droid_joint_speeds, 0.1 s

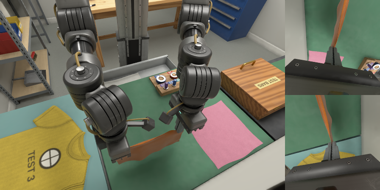R joints 46 -5 -5 46 -26 -90 -68, 664 -154 959, 2 0 -100, 98 18 3, 2. L joints 41 -14 -17 52 7 -93 -64, 626 49 960, 3 0 -100, -98 -19 -2, 2. Torso joints 944. Base. Camera 834 -127 1406, -63 14 -76, 19 98 2

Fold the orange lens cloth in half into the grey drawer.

[-0.47, -0.01, 0.15, 0.86, -0.24, -0.27, 0.06, 0.97, -0.37, 0.09, -0.22, 0.65, 0.06, -0.19, 0.11, 0.97, 0.000, 0.000, 0.000, 0.00]
